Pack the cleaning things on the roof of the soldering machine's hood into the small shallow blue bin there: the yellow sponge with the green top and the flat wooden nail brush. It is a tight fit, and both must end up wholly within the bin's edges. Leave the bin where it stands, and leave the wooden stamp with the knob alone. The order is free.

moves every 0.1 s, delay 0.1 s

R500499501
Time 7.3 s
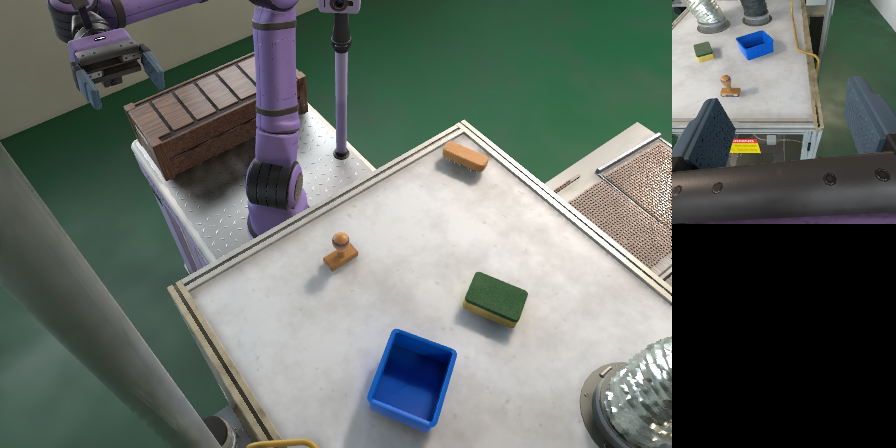C554 R418640417560513421423484438094e465656522

hold
R500500500
R501500498
R501500496e496500501
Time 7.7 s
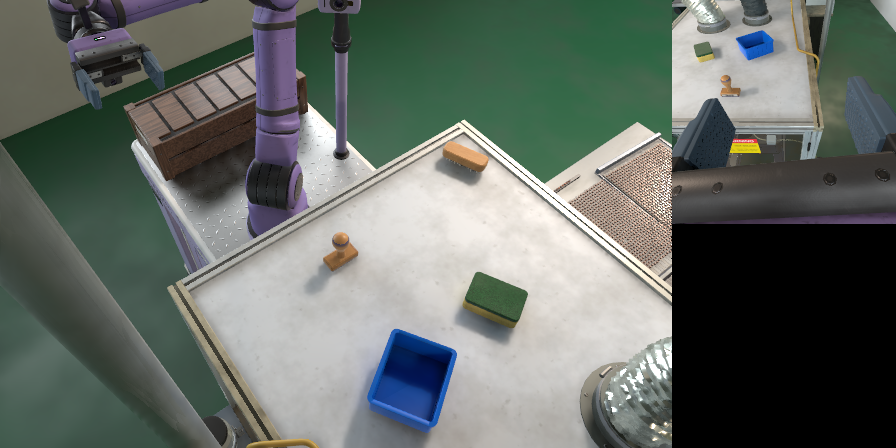C554 R418640417560514421423484438094e465656522

R502501494e494501502
R502501492499500500500e493501502
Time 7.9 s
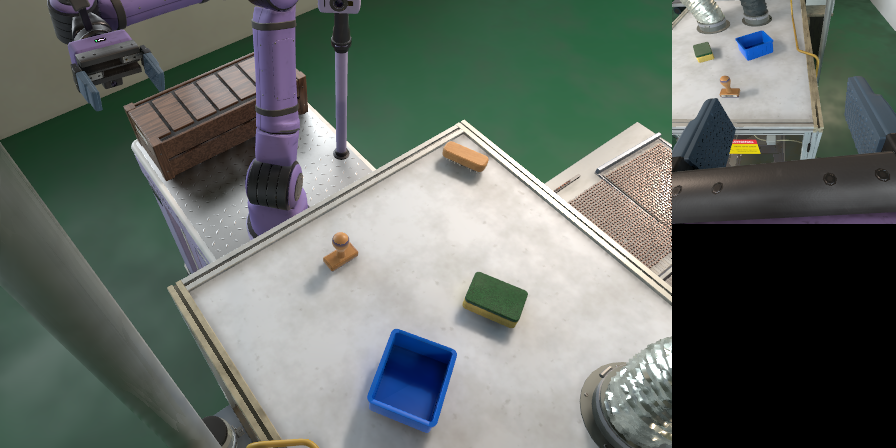C554 R419640415560514422423484438094e464656522

R503501490e492501502
R504502489499500499500e491501502
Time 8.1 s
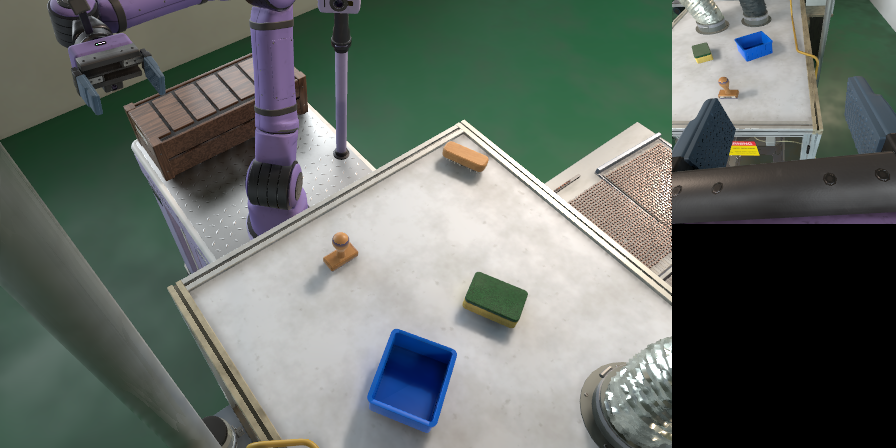C554 R419640413561513421423484438094e462656522

R505502487e490501502
R506502485e488501502
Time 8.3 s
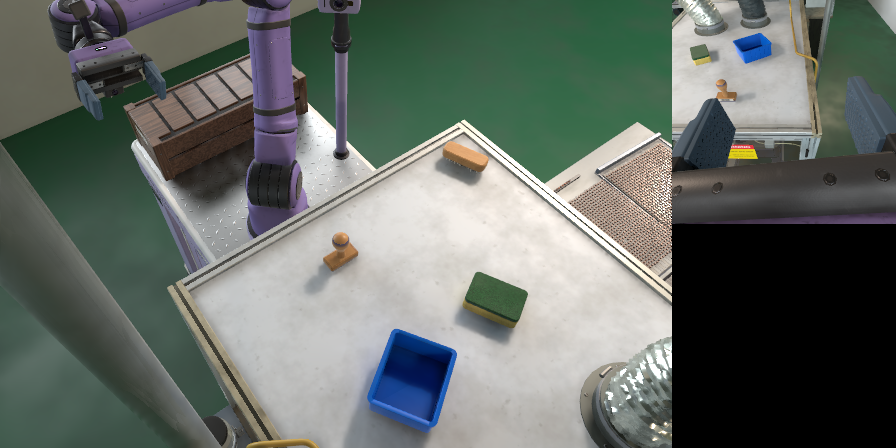C554 R420641411561512421423484438094e460656522

R507502484e487501502
R509503483499500499500e486501502
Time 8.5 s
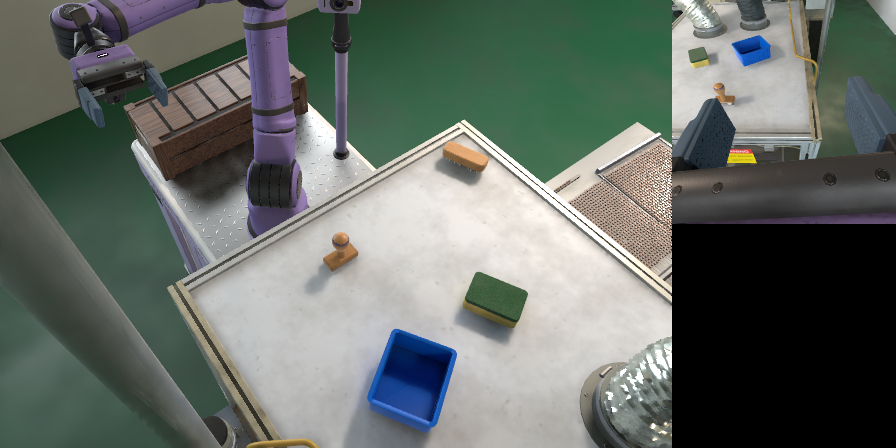C554 R421641408561512421423484438094e458656523

R510503481e485501501
R511504480e483501500
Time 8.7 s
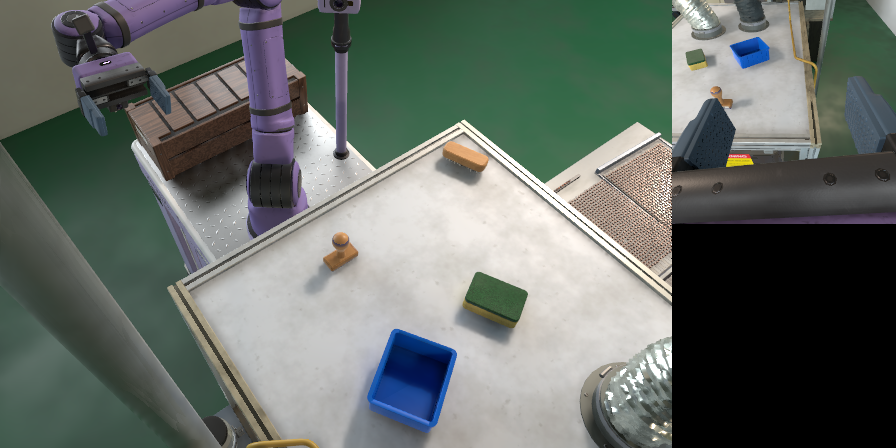C554 R423642404561512421423484438094e455657523

R513504480499500500500e482501500
R515504479499500499500e481502500
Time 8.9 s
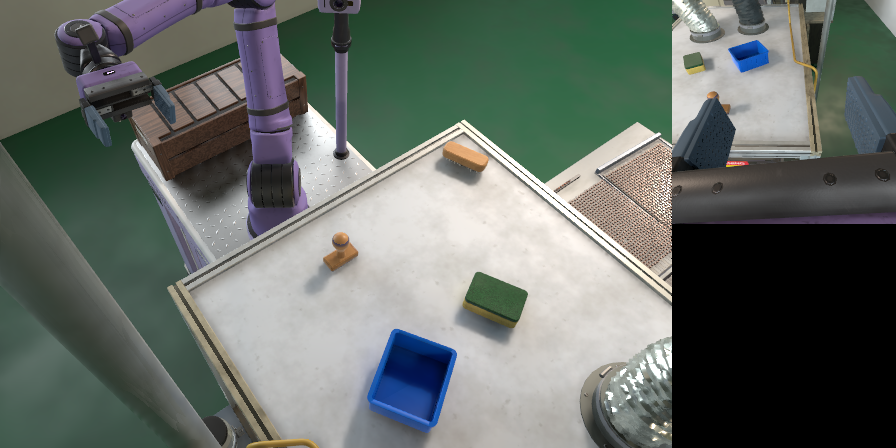C554 R425642400561511421423484438094e451657523

R516504478499500499500e479501498
R518505478e479501497
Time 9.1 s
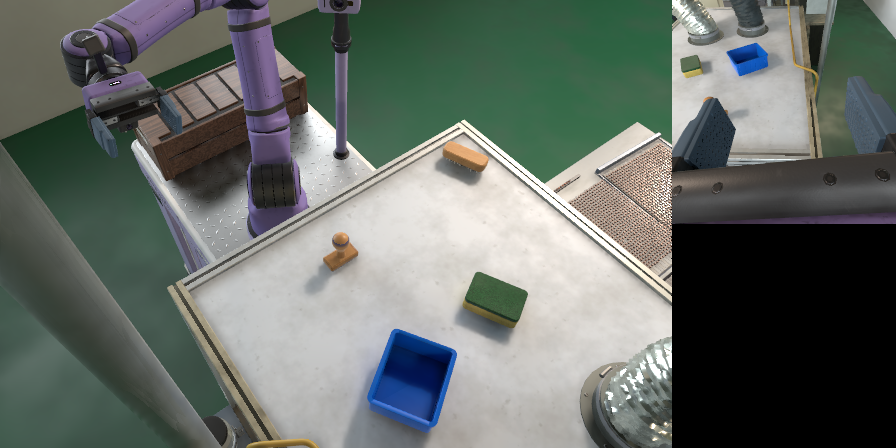C554 R429644394561510422423484438094e447657523

R520506479e478502496
R521506479499500499500e477502495
